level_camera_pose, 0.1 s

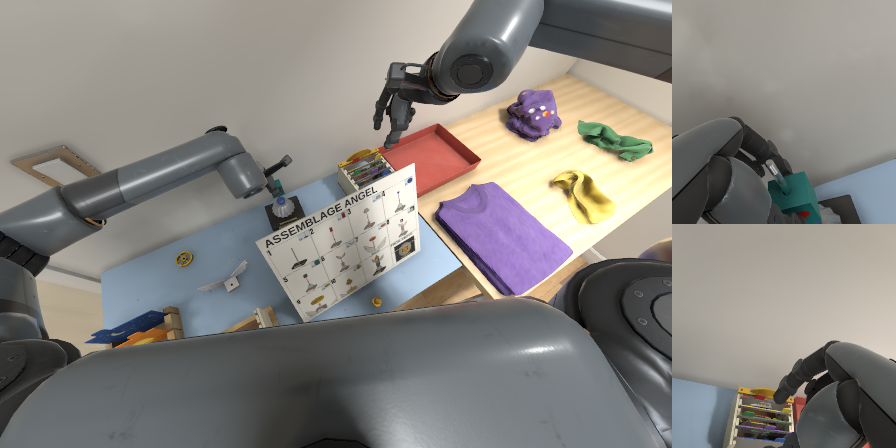R 100 308 381, -16 99 -3, -13 1 99, 25, tips 17 18 123, 26 74 125, 6 44 75, -13 40 66. L -186 528 412, 24 96 14, 61 -4 -79, 13, tips 16 -25 123, 25 -64 125, 6 -45 63, -13 -42 57. Base. Head -7 61. Camera 682, 0 88 48, 100 0 0
R525577345484599497487501599025t500500500i500500500m500500500r500500500 L454632353524596514561496421013t500500500i500500500m500500500r500500500 B500500500 E500500

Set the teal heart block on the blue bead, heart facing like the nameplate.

Rm500500499 L454637353525596514561496421000t502489498i499511497r500501501
